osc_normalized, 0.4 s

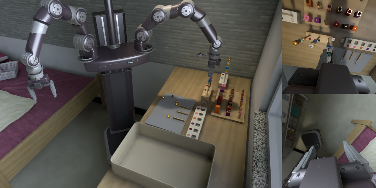R 309 -446 301, 0 0 -100, 0 -100 0, 94. L 280 588 223, 0 0 -100, 77 -64 0, 17. Base. Camera 1321 -139 951, -79 18 -59, 26 97 -4

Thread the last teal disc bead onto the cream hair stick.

[0.000, 0.000, 0.000, 0.000, 0.000, 0.000, -1.00, 0.003, 0.000, -0.080, 0.000, 0.000, 0.000, 1.00, 0.000, 0.000, 0.000]
